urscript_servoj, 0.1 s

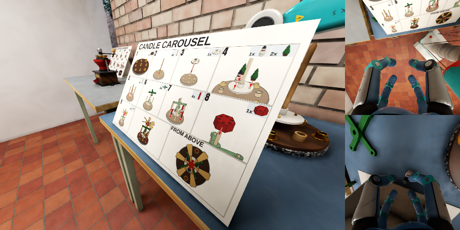R joints 86 40 -84 83 -87 56 42, 554 -75 856, 18 33 -93, -93 -25 -27, 39, tips 0 -26 123, 26 0 123, 0 26 123, -26 0 123. L joints 97 80 -51 131 -64 101 -13, 327 251 1097, 17 0 -99, 0 -100 0, 40, tips 0 27 123, 27 0 123, 0 -27 123, -27 0 123. Torso joints 384. Base. Head 8 27. Camera 168 13 1004, 88 13 -46, 14 -99 0
servoj([1.4942, 0.7042, -1.4581, 1.4564, -1.5249, 0.9750, 0.7411]) # right
rq_move(177) # right
set_thumb([0.000, -0.026, 0.123]) # right
set_index([0.026, 0.000, 0.123]) # right
set_middle([0.000, 0.026, 0.123]) # right
set_ring([-0.026, 0.000, 0.123]) # right
servoj([1.6856, 1.3943, -0.8880, 2.2829, -1.1164, 1.7560, -0.2189]) # left
rq_move(174) # left
set_thumb([0.000, 0.027, 0.123]) # left
set_index([0.027, 0.000, 0.123]) # left
set_middle([0.000, -0.027, 0.123]) # left
set_ring([-0.027, 0.000, 0.123]) # left
set_torso([0.384])
set_base([0.000, 0.000, 0.0000])
set_head([0.1431, 0.4732])

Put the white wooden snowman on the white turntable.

servoj([1.4954, 0.6968, -1.4922, 1.4483, -1.5197, 0.9414, 0.7387]) # right
rq_move(176) # right
servoj([1.6895, 1.3935, -0.8867, 2.2787, -1.1133, 1.7597, -0.2199]) # left
set_thumb([0.000, 0.027, 0.124]) # left
set_index([0.027, 0.000, 0.124]) # left
set_middle([0.000, -0.027, 0.124]) # left
set_ring([-0.027, 0.000, 0.124]) # left
set_torso([0.382])
set_base([0.000, 0.000, -0.0004])
